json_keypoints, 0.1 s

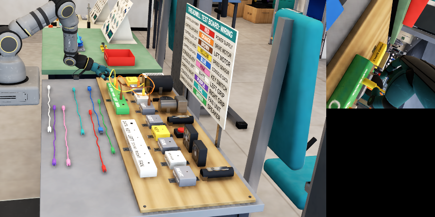R 510 189 872, 66 -60 -45, 67 74 -1, 13, tips 14 21 91, 14 57 92, 6 37 56. Base. Camera 203 -1752 1542, 26 89 -38, 96 -26 7
{"arm": {"points": [431.8, 261.4, 926.1, 499.2, 176.6, 871.8, 521.7, 201.3, 871.5], "thumb": [14.3, 20.9, 91.4], "index": [14.2, 56.8, 92.1], "middle": [5.7, 37.1, 56.2]}, "base": [0.0, 0.0, 0.000]}

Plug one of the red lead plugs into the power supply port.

{"arm": {"points": [390.2, 274.3, 981.4, 457.6, 189.4, 927.3, 479.9, 213.8, 927.0], "thumb": [14.3, 21.9, 90.1], "index": [14.4, 56.8, 91.3], "middle": [5.7, 37.1, 61.2]}, "base": [0.1, 0.0, 0.000]}
